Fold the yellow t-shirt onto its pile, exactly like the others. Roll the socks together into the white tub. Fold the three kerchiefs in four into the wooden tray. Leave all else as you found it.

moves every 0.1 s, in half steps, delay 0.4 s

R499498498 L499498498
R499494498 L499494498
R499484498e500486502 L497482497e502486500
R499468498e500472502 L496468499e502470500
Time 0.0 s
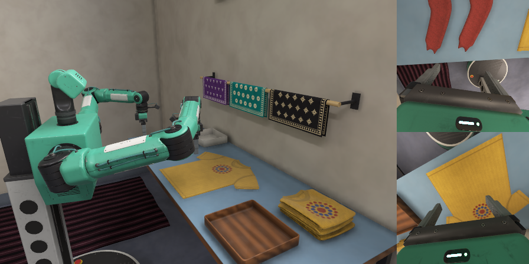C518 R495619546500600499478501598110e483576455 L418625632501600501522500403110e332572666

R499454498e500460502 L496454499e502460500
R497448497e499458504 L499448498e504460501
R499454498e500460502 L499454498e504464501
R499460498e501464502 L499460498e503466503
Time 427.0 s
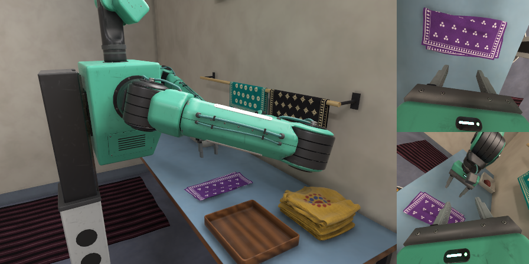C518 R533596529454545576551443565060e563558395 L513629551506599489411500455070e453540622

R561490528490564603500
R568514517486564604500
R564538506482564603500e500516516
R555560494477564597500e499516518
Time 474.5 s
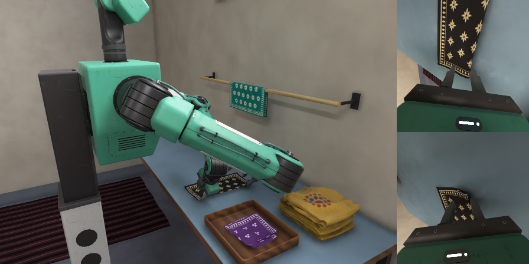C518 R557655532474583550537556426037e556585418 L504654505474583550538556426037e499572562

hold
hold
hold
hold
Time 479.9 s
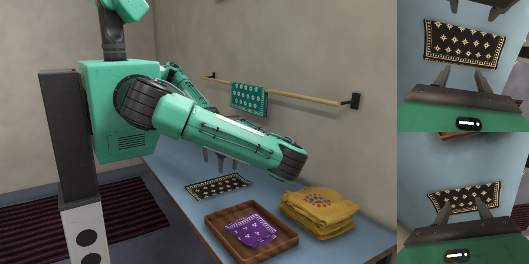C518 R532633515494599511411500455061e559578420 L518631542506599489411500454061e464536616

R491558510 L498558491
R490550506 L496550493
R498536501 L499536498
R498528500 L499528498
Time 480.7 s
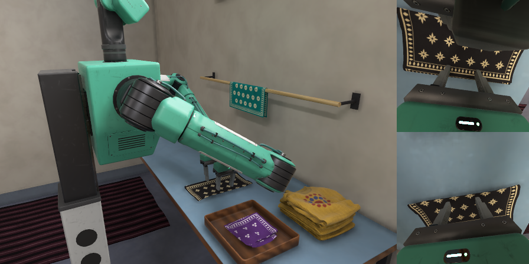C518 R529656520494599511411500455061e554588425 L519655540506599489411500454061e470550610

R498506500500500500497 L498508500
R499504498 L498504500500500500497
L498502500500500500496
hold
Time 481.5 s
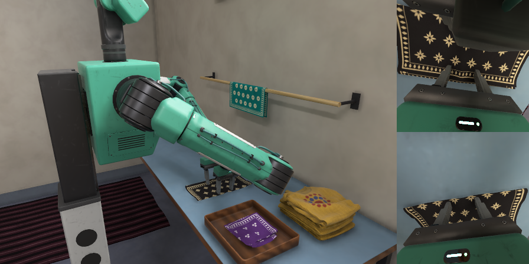C518 R529661520495599511411500454058e552591425 L519660540507599489411501454057e471554609

hold
R499504498500500500497
hold
hold
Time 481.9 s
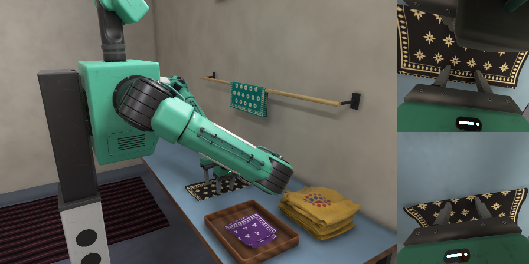C518 R529661520495599511411501454058e552591425 L519660540506599489411500454060e471554609

hold
hold
R499504498500500500494 L498502500500500500490
L498502500500500500490
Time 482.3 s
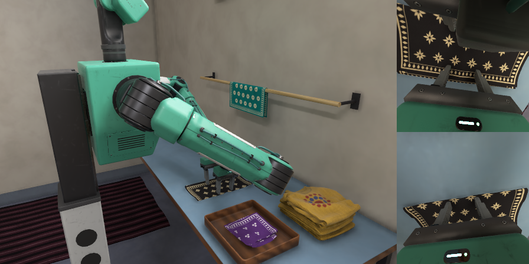C518 R529661520495599511411501454058e552591425 L519660540506599489411500454060e471554609

hold
L497502497500500502503
R500504498498500500492 L497502497500500502495
hold
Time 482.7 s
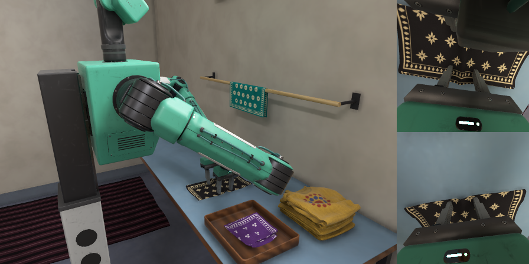C518 R529661520495599511411501454052e552591425 L519660540506599489411501454050e471554609

hold
hold
R499504498500500500494 L496502499500500500492
hold
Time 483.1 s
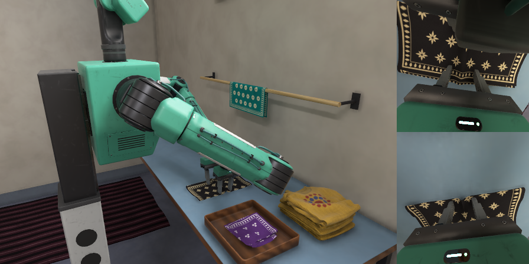C518 R529661520495599511411501454045e552591425 L519660540506599489411500454053e471554609

hold
hold
R499504498500500502492 L496502499500500502494
hold
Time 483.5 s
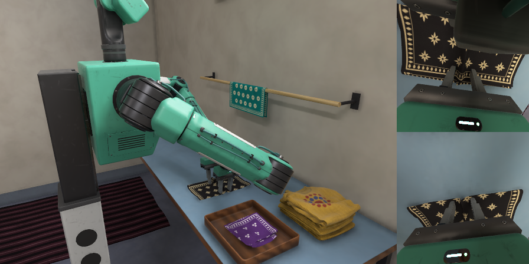C518 R529661520495599511411501454039e552591425 L519660540506599489411501454037e471554609

hold
R499502498500502500494 L498502500500500500492
hold
R498504500500500500500
hold
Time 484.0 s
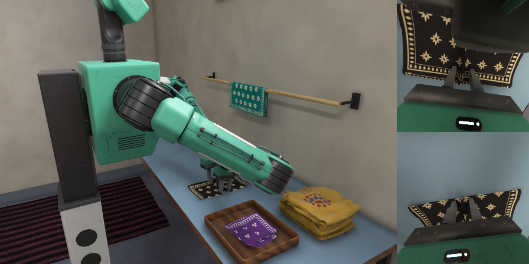C518 R530661520495599511411500454031e552591425 L519660540506599489411500454031e471554609

R497502497500500500492 L496502499500500500494
hold
hold
hold
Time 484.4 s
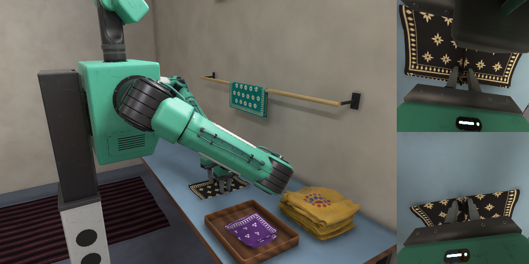C518 R530661520495599511411500455025e552591425 L519660540506599489411501454023e471554609

R498502500500500500494 L496502499500500502493
hold
hold
hold
R499502498500500500496 L498502500500500500496
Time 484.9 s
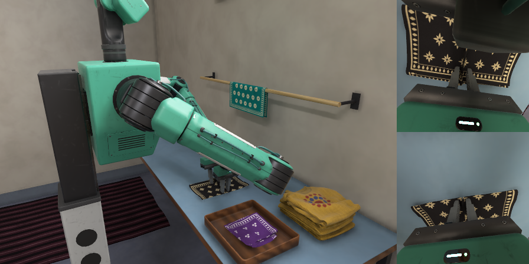C518 R529661520495599511411501455017e552591425 L519660540506599489411501454018e471554609

hold
R499502498500500500504
hold
R499502498500500502495 L496502499500500500495
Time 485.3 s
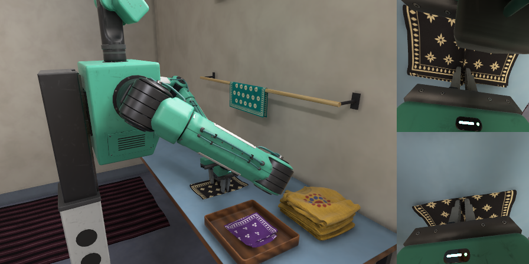C518 R529661520495599511411501455011e552591425 L519660540506599489411500454011e471554609

hold
R500502500500500500500
hold
hold
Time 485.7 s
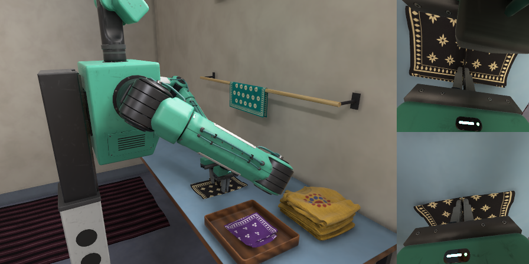C518 R529661520495599511411501455006e552591425 L519660540506599489411500454004e471554609

R499502498
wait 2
R499488498 L498486500
R499472498 L498470500
R498460500 L499458498e501472504
R499456498 L499456498e501470504
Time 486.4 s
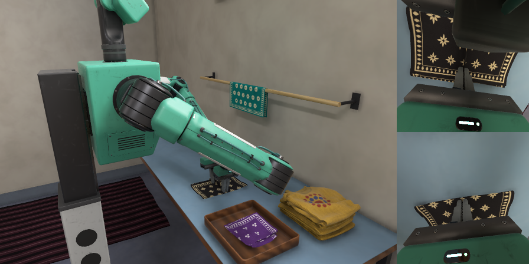C518 R529661520495599511411500455002e552591425 L519660540506599489411500455002e471554609

R499452498 L499454498e499468506
R500448498 L500450500
R499444498 L499444498
R501438494e517468498 L501436494
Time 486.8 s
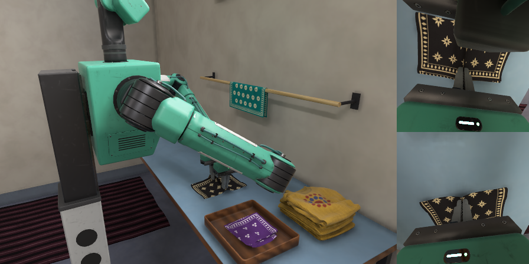C518 R529657520495599511411500455002e554589425 L519655540506599489411500454002e470550610

R502430490 L503428488
R504426485 L506426485
R506430483 L508430484
R509436480 L509436480
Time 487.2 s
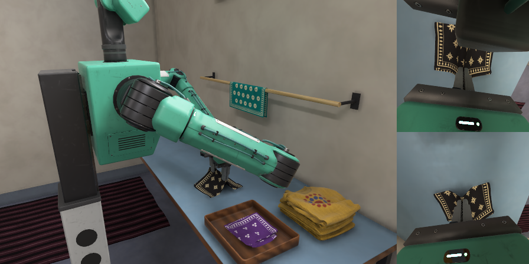C518 R529644519495599511411500455002e556585424 L519643539506599489411500455002e469543612

R513448472 L514448470e518468486
R518454463500500498500 L520454462
R526460449 L527460451502500499500
R532464440501500496500 L534464441503500497500
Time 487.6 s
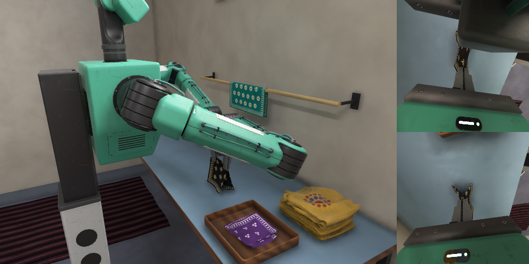C518 R531630517495599511411500455002e560577422 L521628537506599489411500455002e469535612

R538472433503500497500 L537472435501500494500
R540478432 L540478432e553494446
R543484430500500498500 L543486430501500496500e554496442
R547490429501500496500 L549488430e557498432
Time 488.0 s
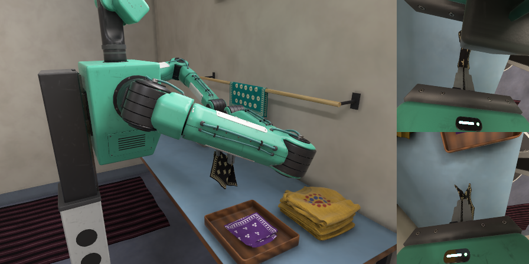C518 R535621510496599511411501455002e562572415 L524620530506599490411501455002e474529608

R556494428 L556492428501500496500e555510430
R561494425500500498500 L563492425501500496500e555512423
R563494423500500498500 L565496424501500496500e551516422
R563496423 L565496424501500496500e548518417
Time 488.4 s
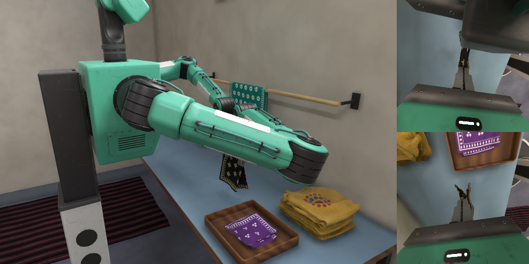C518 R545616494498599513411504455002e561567398 L534615514509599491411504455002e485527597

R562496429501500496500 L560496429501500496500e541516422
R558496434 L556496434e537516421
R553500437 L555500438501500496500e530516425
R551502437500500498500e475480454 L553502437
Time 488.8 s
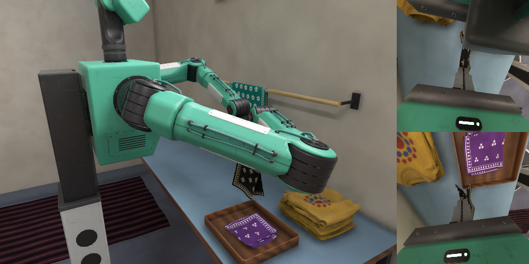C518 R556616480499599514411505455002e556562380 L546614500510599492411505455002e497529581

R549506438e476480459 L549506438
R545506444 L545506444501500496500
R532514457500500498500 L534512457
R522514471501500496500 L523514473501500496500
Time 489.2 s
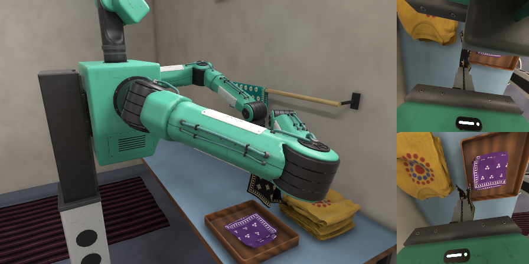C518 R571616463501599514411507455002e550557367 L560614483512599493411507455002e505532565

R510516486501500494500 L509518488501500496500
R499520496501500494500 L499522496501500494500
R492528500501500494500 L490528498502500492500
R490530498504500493500 L488530497502500492500
